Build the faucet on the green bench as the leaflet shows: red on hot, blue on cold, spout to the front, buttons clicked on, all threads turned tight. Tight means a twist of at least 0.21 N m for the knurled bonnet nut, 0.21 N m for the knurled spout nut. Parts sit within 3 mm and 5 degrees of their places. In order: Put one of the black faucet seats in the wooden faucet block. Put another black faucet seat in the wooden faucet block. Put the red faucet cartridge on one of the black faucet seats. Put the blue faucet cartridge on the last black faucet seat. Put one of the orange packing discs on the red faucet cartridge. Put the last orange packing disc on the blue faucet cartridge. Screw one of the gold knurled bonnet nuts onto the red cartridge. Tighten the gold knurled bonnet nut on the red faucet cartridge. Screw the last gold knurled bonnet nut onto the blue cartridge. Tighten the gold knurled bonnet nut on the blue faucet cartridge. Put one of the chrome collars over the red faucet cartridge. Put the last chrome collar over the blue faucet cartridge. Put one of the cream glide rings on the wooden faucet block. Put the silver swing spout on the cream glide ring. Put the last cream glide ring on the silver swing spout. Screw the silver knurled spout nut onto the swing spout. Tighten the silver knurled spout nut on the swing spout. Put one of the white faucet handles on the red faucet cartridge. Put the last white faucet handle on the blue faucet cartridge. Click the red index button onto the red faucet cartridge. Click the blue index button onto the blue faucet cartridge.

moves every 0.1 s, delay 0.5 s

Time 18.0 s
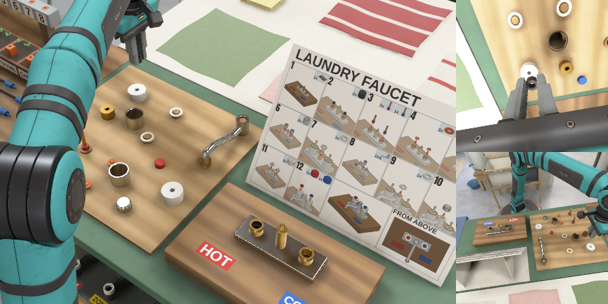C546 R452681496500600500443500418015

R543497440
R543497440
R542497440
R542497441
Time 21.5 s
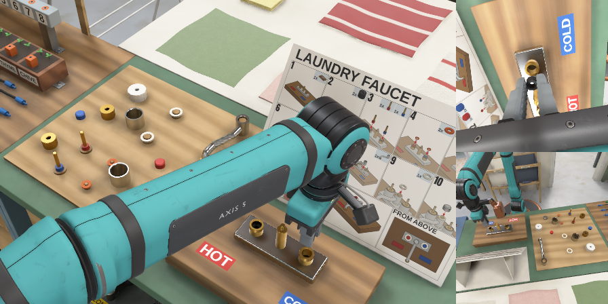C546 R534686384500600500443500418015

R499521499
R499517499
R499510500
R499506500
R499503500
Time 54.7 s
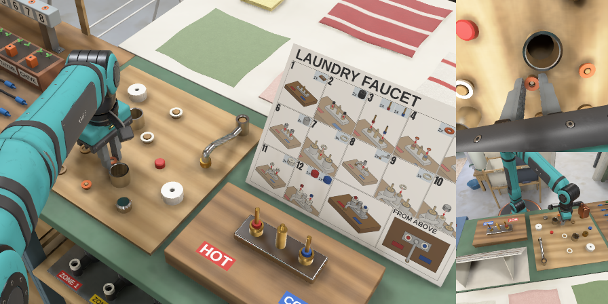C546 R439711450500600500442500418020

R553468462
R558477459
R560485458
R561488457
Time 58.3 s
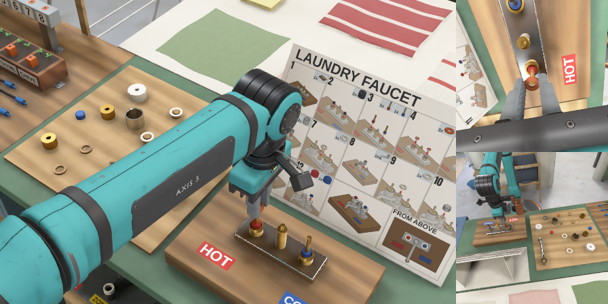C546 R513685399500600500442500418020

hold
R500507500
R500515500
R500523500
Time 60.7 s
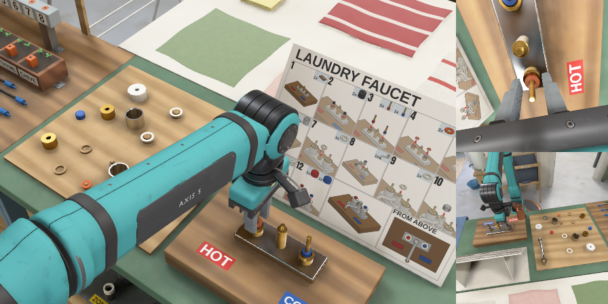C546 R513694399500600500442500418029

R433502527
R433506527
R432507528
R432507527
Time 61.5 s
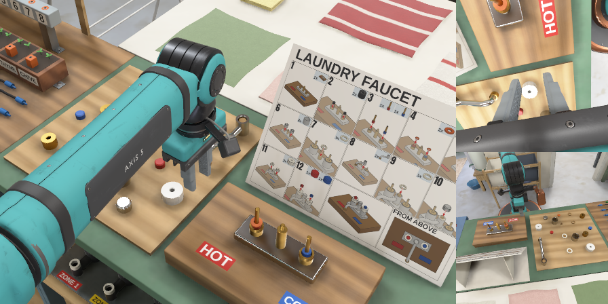C546 R484680411501600499442500418032

R434512527
R435517527
R442525524
R452532519
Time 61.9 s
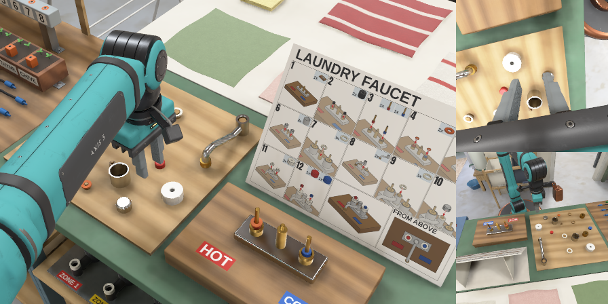C546 R462682420501600499442500418032

R468532512
R482527506
R492517502
hold
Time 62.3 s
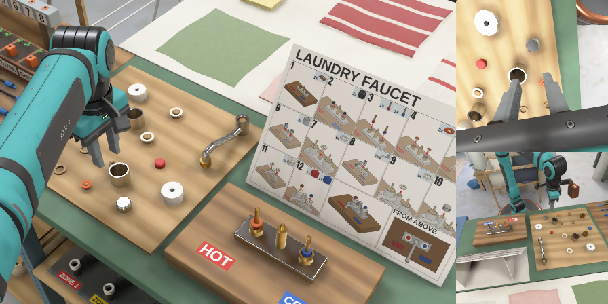C546 R441686429501600499442500418032

hold
hold
hold
hold
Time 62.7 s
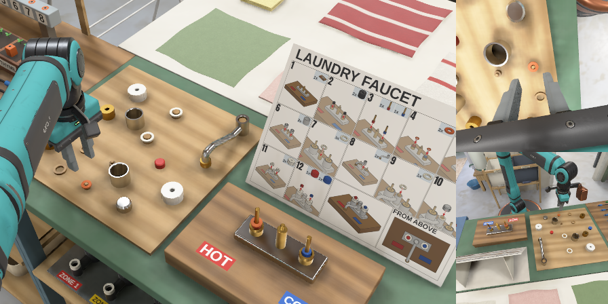C546 R428696434501600499442500418032

hold
R501499498
hold
hold
hold
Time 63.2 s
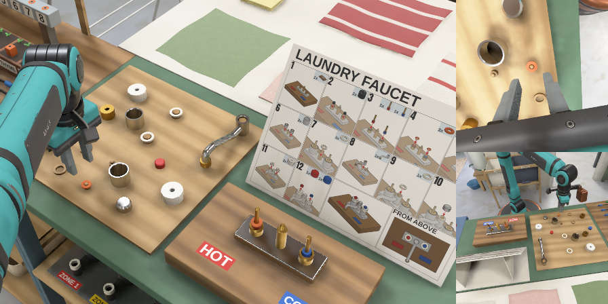C546 R428698435500600500442500418032

hold
R500507499
R500515499
R501527499
R501533499
R501532498
R500525498
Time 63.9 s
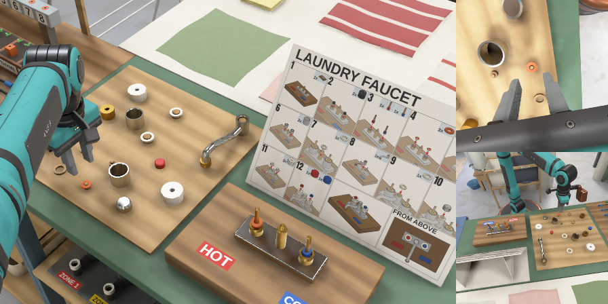C546 R428698435500600500442500418032

R500516498
R500509499
hold
hold
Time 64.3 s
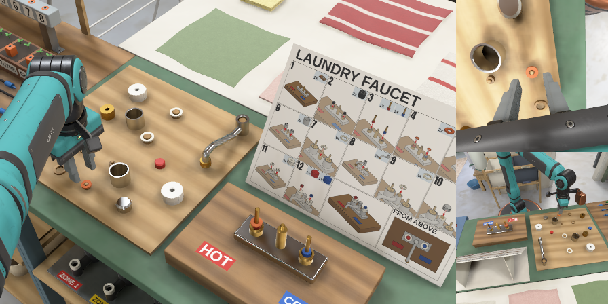C546 R428705435500600500442500418032

hold
R500499499500500500478
hold
hold
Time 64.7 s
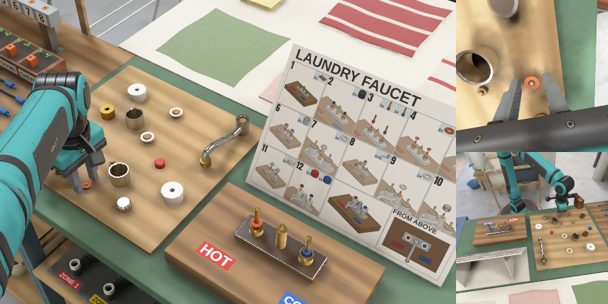C546 R428713434500600500442500418032

hold
hold
hold
R500490499
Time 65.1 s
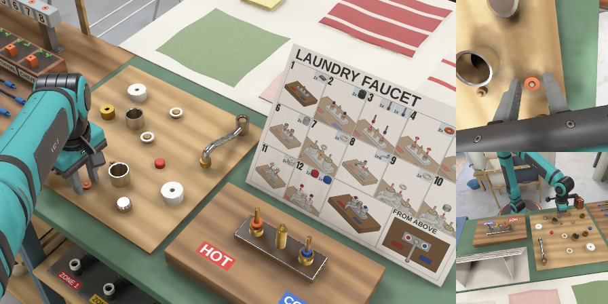C546 R428713435500600500442500418029

R500479499
R501462498
R503449498
R510441494
R520440490
R533446483
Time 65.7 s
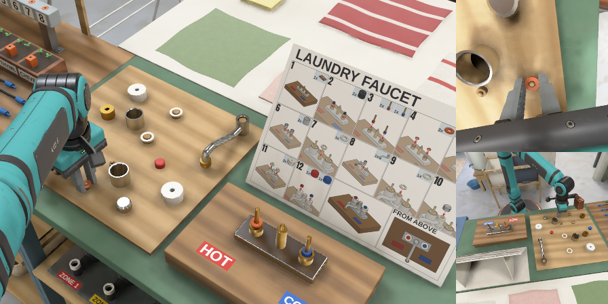C546 R428713435500600499442500418020

R545455478
R553467473
R558477471
R561485469
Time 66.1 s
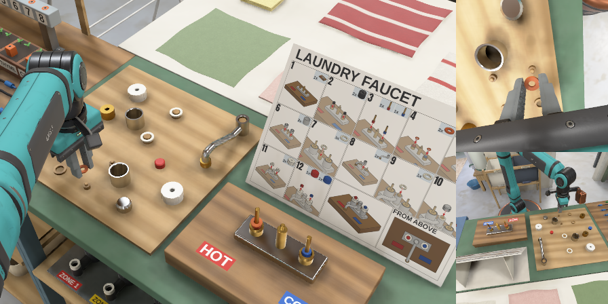C546 R429699434500600500443500418020

R563490469
R564492469
R564493469
R564493469
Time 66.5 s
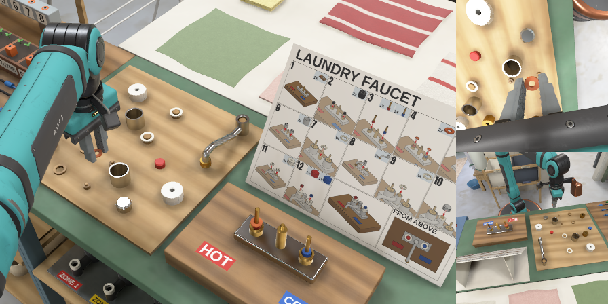C546 R441683428499600500443500418020

R563493468
R563493468
R563493468
R564494469
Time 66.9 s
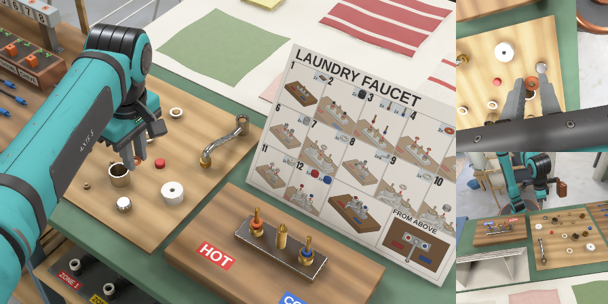C546 R461679419499600500442499418020

R564494469
R564494469
R563494469
R563494469
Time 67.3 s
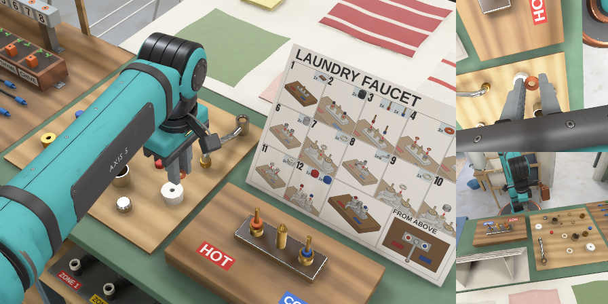C546 R482677409499600500442500418020

R563496469
R560500471
R554504473
R540509480
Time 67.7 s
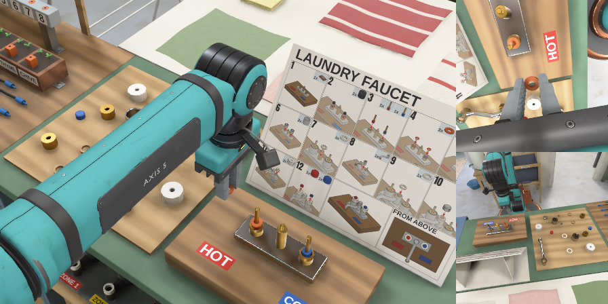C546 R502675399499600500443500418020

R526512487
R512510493500500499500
hold
hold
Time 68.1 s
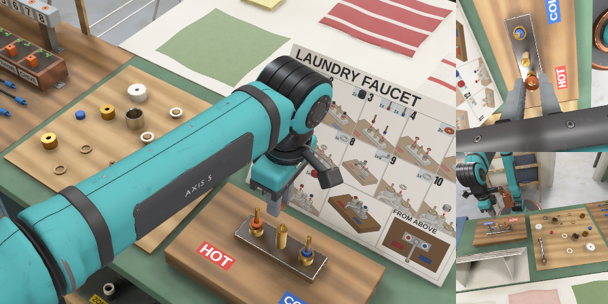C546 R523673389499600500442500418020

hold
hold
hold
hold
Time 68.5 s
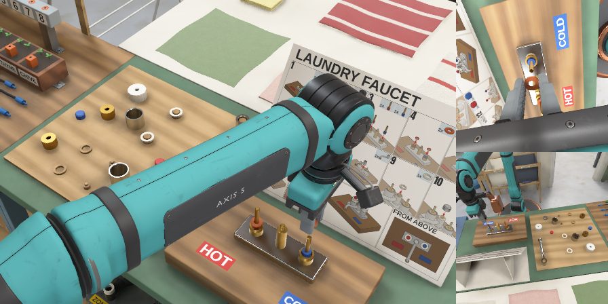C546 R533677384500600500442500418020

R498499500
hold
hold
R499499500
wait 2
R499507500
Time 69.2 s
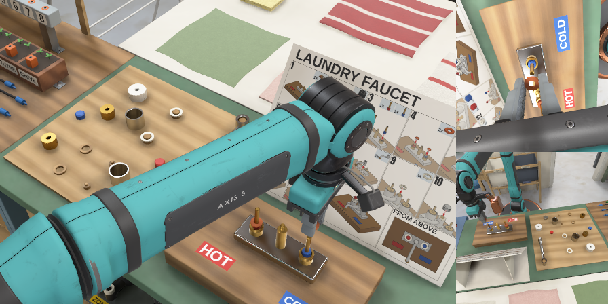C546 R534677384500600500442500418020

R499515500
R499521500
R499520499
R499515499
R499509499
hold
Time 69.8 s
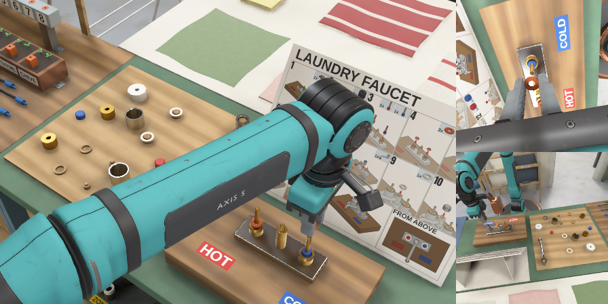C546 R534678384500600500442500418020

R499502499
R499502499
hold
R499501500
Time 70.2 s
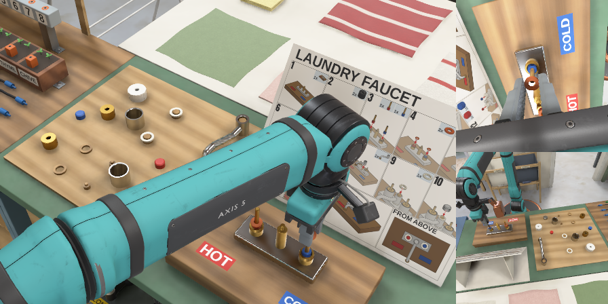C546 R534685384500600500442500418020

hold
hold
hold
R499507499
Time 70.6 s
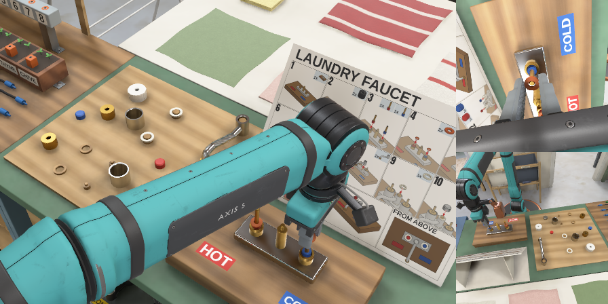C546 R533686384500600500442500418020

R499515499
R499522499
R499523499
R499518499
R499512499
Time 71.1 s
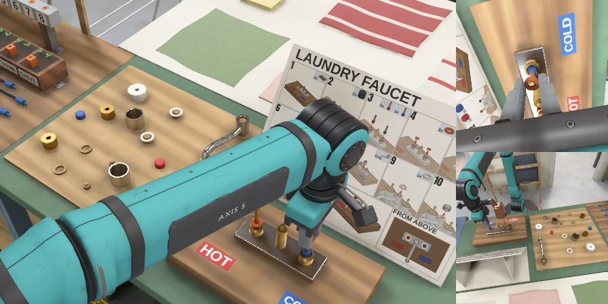C546 R533687384500600500442500418020

hold
R499502500500500500510
R499499500500500500509
R499499500
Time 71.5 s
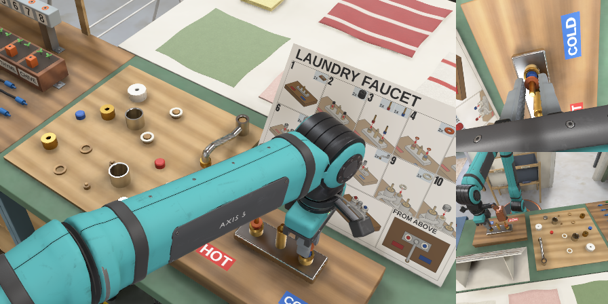C546 R533694384500600500442500418020

hold
hold
hold
hold
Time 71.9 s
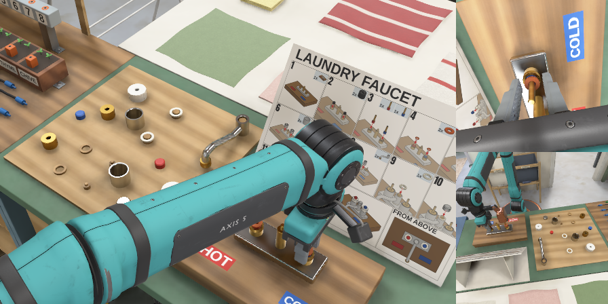C546 R533696384500600500442500418030

R499490499
R499479500
R496463503
R491454508500500500514
R478456520500498500500
R466466533500496500500
R456480543500493500500
R451491548500491500500
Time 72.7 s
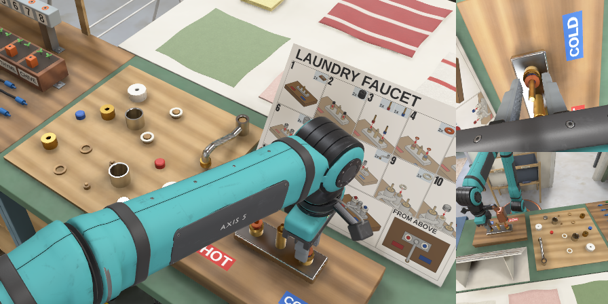C546 R533694384500600500442500418029

R450498549500490500500
R449502550501491500500
R449503550501491501500
R449504550501492501500
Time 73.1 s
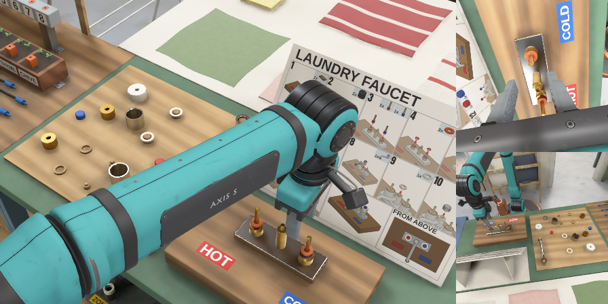C546 R528680390500600500444500417043

R449504550500492501500
R449504550500492501500
R449504550501492501500
R449504550501492501500
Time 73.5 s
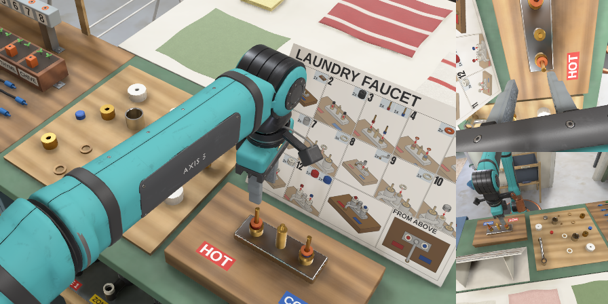C546 R513678405501600499452500412043

R449504550501492500500
R449504549501492500500
R450505550501491500500
R450504550501491501500
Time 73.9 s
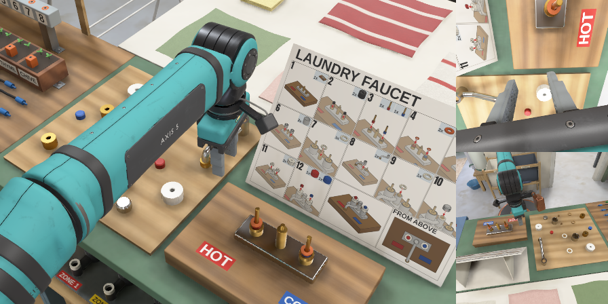C546 R496680422500600499461499408043

R450505550500491501500
R450504550500492501500
R450504550500492501500
R450504550501492501500
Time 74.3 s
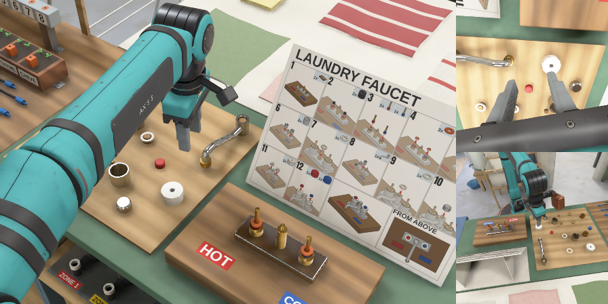C546 R480681438501600499469500405043

R450505550501491501500
R450506550501490500500
R451510549501489500500
R452515547501490500500
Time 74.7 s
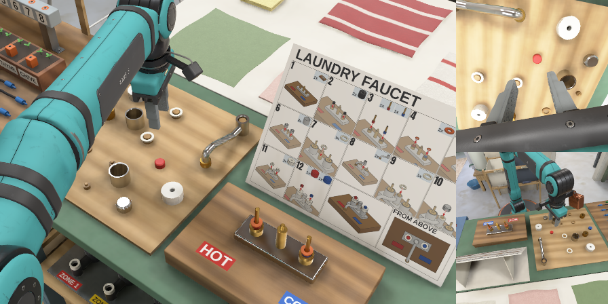C546 R464683455501600499479499402043

R458523541500493501500
R466529534
R478530522
R488525512
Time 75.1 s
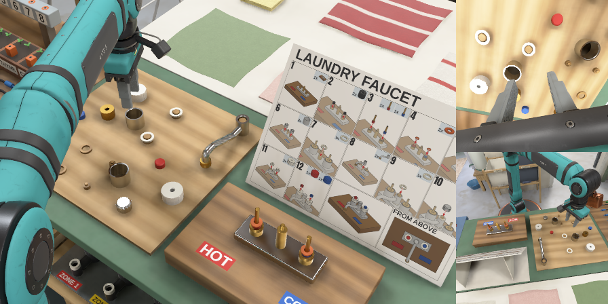C546 R448684471500600500488500401043

R495515504
hold
R500501499501500500500
hold
